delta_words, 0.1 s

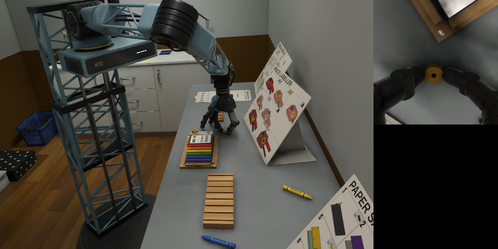R 111 682 1293, 0 100 -1, -72 1 69, 20, tips 0 -25 174, 30 108 169, 0 18 175, -30 107 170. Camera 704, -4 44 90, 100 9 0

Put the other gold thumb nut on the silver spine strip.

R left 1 up 9 ccw 1 close 15t500508499i500492505m500492498r500493504
